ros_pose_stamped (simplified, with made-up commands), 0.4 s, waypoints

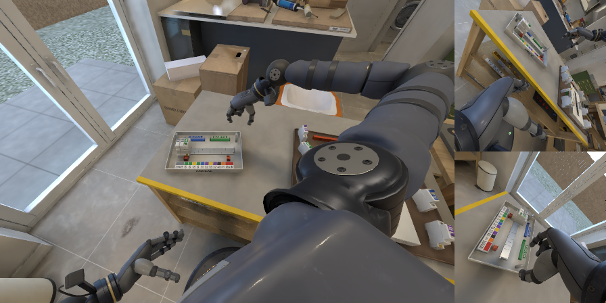R 432 -423 184, 0 -1 -100, 80 60 -1, 38, tips 14 10 124, 15 83 125, 6 43 74, -10 40 66, -21 39 60. L 236 8 116, -60 -78 -18, -76 49 42, 96, tips 15 12 123, 21 -106 124, 4 -106 125, -13 -107 122, -28 -104 102. Base. Head -43 53. Camera 104 -51 636, 44 -41 -80, -68 -73 0
right_pose: {position: {x: 0.4321, y: -0.4227, z: 0.1841}, orientation: {x: 0.450, y: 0.893, z: -0.006, w: 0.001}}
right_gripper: {position: 0.0378}
right_thumb: {thumb_x: 0.0145, thumb_y: 0.0104, thumb_z: 0.1245}
right_index: {index_x: 0.0147, index_y: 0.0832, index_z: 0.1251}
right_middle: {middle_x: 0.0062, middle_y: 0.0431, middle_z: 0.0739}
right_ring: {ring_x: -0.0098, ring_y: 0.0398, ring_z: 0.0662}
right_little: {little_x: -0.0210, little_y: 0.0387, little_z: 0.0598}
left_pose: {position: {x: 0.2359, y: 0.0083, z: 0.1160}, orientation: {x: 0.482, y: -0.597, z: 0.152, w: 0.623}}
left_gripper: {position: 0.0960}
left_thumb: {thumb_x: 0.0151, thumb_y: 0.0120, thumb_z: 0.1231}
left_index: {index_x: 0.0211, index_y: -0.1057, index_z: 0.1242}
left_middle: {middle_x: 0.0040, middle_y: -0.1062, middle_z: 0.1253}
left_ring: {ring_x: -0.0125, ring_y: -0.1069, ring_z: 0.1215}
left_little: {little_x: -0.0281, little_y: -0.1044, little_z: 0.1022}
base: {forward: 0.0000, left: 0.0000, turn_left: 0.000}
head: {pan: -0.748, tilt: 0.919}

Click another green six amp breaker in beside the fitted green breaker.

right_pose: {position: {x: 0.3708, y: -0.4887, z: 0.1841}, orientation: {x: 0.710, y: 0.704, z: -0.002, w: -0.001}}
right_thumb: {thumb_x: 0.0146, thumb_y: 0.0100, thumb_z: 0.1245}
right_index: {index_x: 0.0148, index_y: 0.0834, index_z: 0.1251}
right_middle: {middle_x: 0.0063, middle_y: 0.0435, middle_z: 0.0732}
right_ring: {ring_x: -0.0098, ring_y: 0.0398, ring_z: 0.0661}
right_little: {little_x: -0.0207, little_y: 0.0386, little_z: 0.0599}
left_pose: {position: {x: 0.2367, y: 0.0091, z: 0.1156}, orientation: {x: 0.482, y: -0.597, z: 0.152, w: 0.623}}
head: {pan: -0.747, tilt: 0.919}
